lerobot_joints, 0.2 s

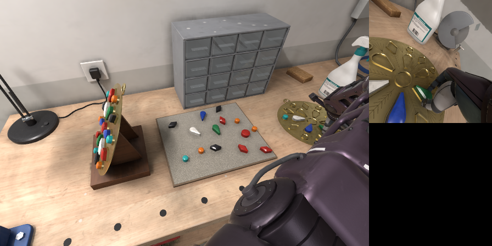R joints 24 107 -94 66 90 -29 95, 74 -753 901, 0 0 -100, -40 -92 0, 10, tips 12 23 105, 13 53 105, 6 38 52, -9 36 47, -19 35 43. Torso joints 686. Base. Head -43 46. Camera 108 -58 1408, 51 -47 -72, -68 -73 0
{"j1.pos": 24.0, "j2.pos": 106.7, "j3.pos": -94.2, "j4.pos": 66.3, "j5.pos": 90.4, "j6.pos": -29.1, "j7.pos": 94.8, "grip.pos": 13, "thumb_x.pos": 12.0, "thumb_y.pos": 23.0, "thumb_z.pos": 104.7, "index_x.pos": 12.7, "index_y.pos": 53.3, "index_z.pos": 105.5, "middle_x.pos": 5.7, "middle_y.pos": 38.1, "middle_z.pos": 52.4, "ring_x.pos": -8.7, "ring_y.pos": 35.7, "ring_z.pos": 46.8, "little_x.pos": -18.5, "little_y.pos": 35.2, "little_z.pos": 43.0, "t1.pos": 685.5, "forward.pos": 0.0, "left.pos": 0.0, "turn_left.pos": 0.0, "pan.pos": -43.0, "tilt.pos": 46.1}

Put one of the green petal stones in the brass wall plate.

{"j1.pos": 24.2, "j2.pos": 106.8, "j3.pos": -94.3, "j4.pos": 66.2, "j5.pos": 91.1, "j6.pos": -29.1, "j7.pos": 94.0, "grip.pos": 0, "thumb_x.pos": 12.5, "thumb_y.pos": 24.5, "thumb_z.pos": 104.2, "index_x.pos": 13.2, "index_y.pos": 51.8, "index_z.pos": 105.0, "middle_x.pos": 5.7, "middle_y.pos": 38.1, "middle_z.pos": 52.3, "ring_x.pos": -8.9, "ring_y.pos": 35.1, "ring_z.pos": 47.3, "little_x.pos": -18.2, "little_y.pos": 35.2, "little_z.pos": 43.1, "t1.pos": 685.4, "forward.pos": 0.1, "left.pos": 0.2, "turn_left.pos": 0.0, "pan.pos": -42.9, "tilt.pos": 46.1}
